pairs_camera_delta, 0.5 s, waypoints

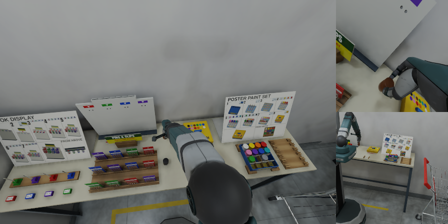R -15 124 809, -6 63 78, -13 -78 62, 15, tips 15 25 124, 16 66 126, 7 43 65. Base. Head 83 52. Camera 825, 0 -62 -78

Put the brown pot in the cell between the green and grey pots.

position x=+122 y=+14 z=-26 rotation rx=-0.2 ry=+6.7 rz=+8.7 grip=-13 thumb thumb_x=+1 thumb_y=+13 thumb_z=-3 index index_x=+2 index_y=-13 index_z=-4 middle middle_x=+0 middle_y=+1 middle_z=-1 | base forward=+0 left=+0 turn_left=+0.0
